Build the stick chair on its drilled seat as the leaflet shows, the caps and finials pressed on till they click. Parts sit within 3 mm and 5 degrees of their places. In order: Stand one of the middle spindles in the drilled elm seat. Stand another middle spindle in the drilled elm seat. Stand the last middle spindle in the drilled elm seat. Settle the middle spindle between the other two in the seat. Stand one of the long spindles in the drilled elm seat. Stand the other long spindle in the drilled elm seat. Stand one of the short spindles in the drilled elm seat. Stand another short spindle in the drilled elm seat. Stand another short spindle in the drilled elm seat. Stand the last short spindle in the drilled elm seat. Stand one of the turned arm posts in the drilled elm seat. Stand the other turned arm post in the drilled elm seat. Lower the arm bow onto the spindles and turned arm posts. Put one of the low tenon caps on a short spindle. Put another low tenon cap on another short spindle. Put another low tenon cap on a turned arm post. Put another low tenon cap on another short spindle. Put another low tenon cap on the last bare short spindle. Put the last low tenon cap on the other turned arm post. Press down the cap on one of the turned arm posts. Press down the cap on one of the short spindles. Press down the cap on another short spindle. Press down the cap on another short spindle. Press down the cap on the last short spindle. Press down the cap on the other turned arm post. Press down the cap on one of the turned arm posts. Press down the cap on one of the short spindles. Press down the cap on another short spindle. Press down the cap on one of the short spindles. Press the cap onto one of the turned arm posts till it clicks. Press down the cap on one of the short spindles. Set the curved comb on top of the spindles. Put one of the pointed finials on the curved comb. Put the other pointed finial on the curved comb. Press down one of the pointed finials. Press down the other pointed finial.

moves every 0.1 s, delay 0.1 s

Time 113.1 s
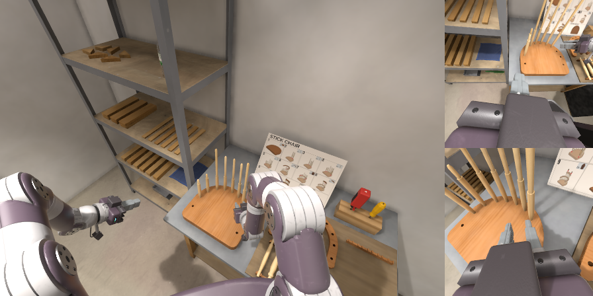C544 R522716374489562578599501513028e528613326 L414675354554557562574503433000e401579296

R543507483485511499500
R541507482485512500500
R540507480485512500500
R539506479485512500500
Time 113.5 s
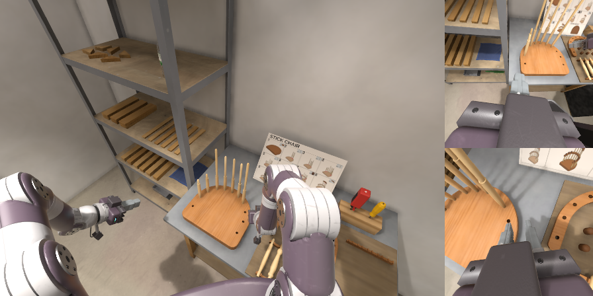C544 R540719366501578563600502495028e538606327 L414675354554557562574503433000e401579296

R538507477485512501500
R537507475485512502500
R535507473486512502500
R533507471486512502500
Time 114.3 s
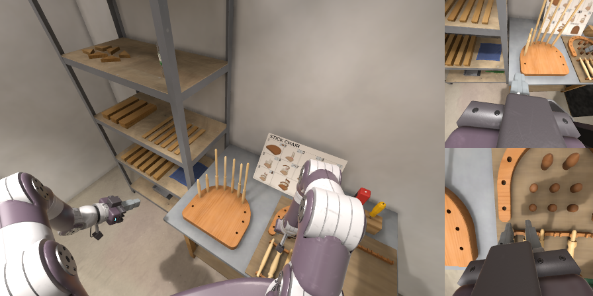C544 R568726341508597523592501460028e560601324 L414675354554557562574503433000e401579296

R512509459486511505500
R505511460487509506500
R501512469490506505500
R500511482494503502500
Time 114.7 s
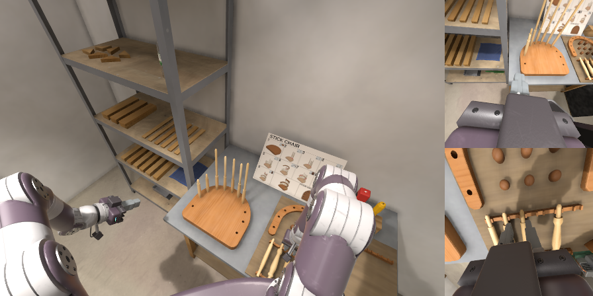C544 R572731324501600503585501447028e569603321 L414675354554557562574503433000e401579296

R500508492498501501500
hold
hold
hold
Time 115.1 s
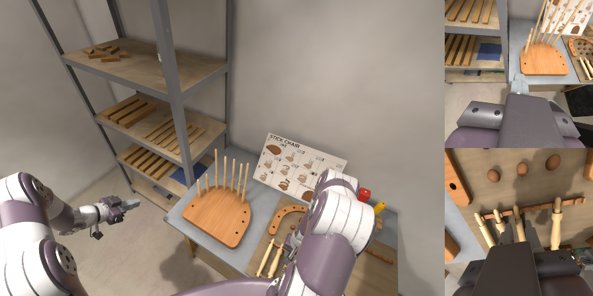C544 R572734321500600500584500446028e572607320 L414675354554557562574503433000e401579296

hold
hold
R499499499
hold
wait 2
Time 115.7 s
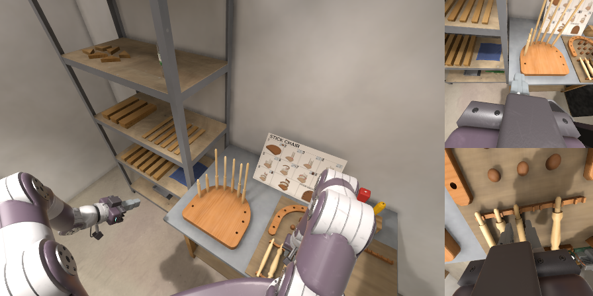C544 R571734321500600500584500446028e571607320 L414675354554557562574503433000e401579296

R500509500
R500519500
R500520499
R500516499
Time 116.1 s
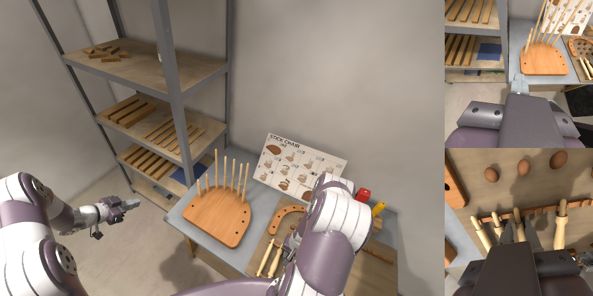C544 R571739321500600500584500446028e571611321 L414675354554557562574503433000e401579296

R500509498
hold
R500499499
hold
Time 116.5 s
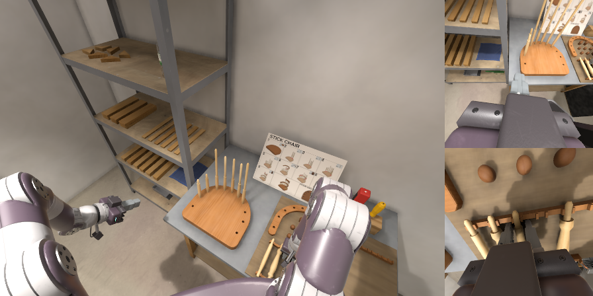C544 R571743321500600500584500446028e572616321 L414675354554557562574503433000e401579296

R500499499500500500472
hold
hold
hold
R500498499
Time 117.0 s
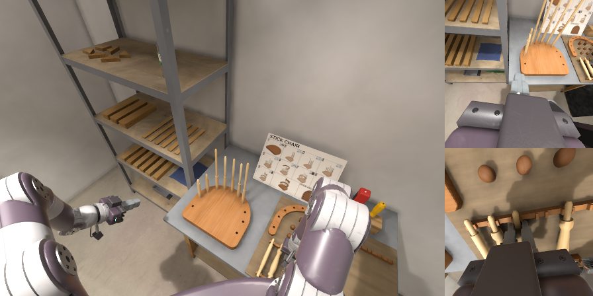C544 R571743321500600500584500446015e572616321 L414675354554557562574503433000e401579296

R500492500
R500484501
R502474505503500498500
R504467511507499497500
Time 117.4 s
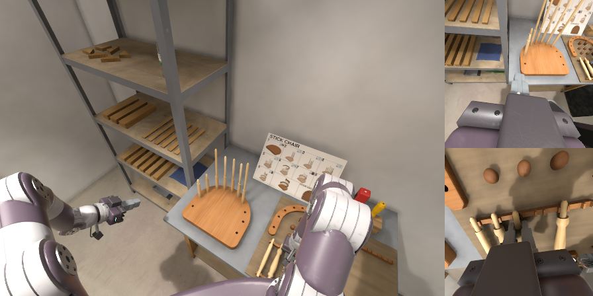C544 R571738322500600501584500446015e571612321 L414675354554557562574503433000e401579296

R506465520511497496500
R507467527514497494500
R506469530516496494500
R503471531516495494500
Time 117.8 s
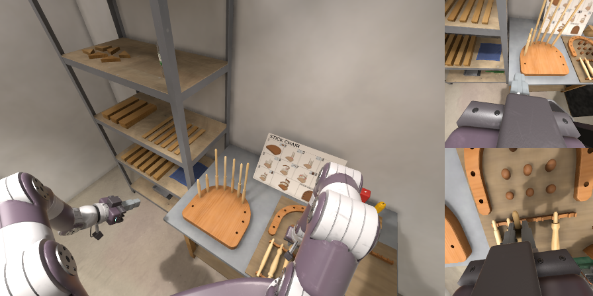C544 R574725330507599516586502448015e569598319 L414675354554557562574503433000e401579296

R499474531516494494500
R497476531517493494500
R494477529517493495500
R490479527516493496500
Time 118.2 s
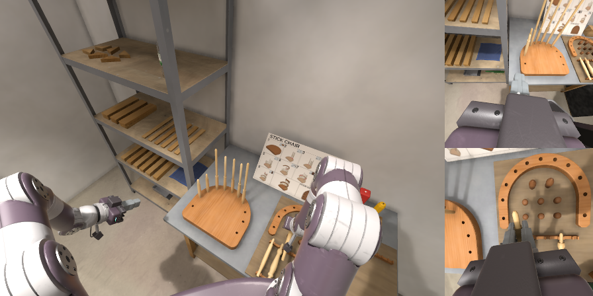C544 R574712345514589543591506458015e565592318 L414675354554557562574503433000e401579296

R487481525516492496500
R485482524516491496500
R483484522516491496500
R481485520516491496500
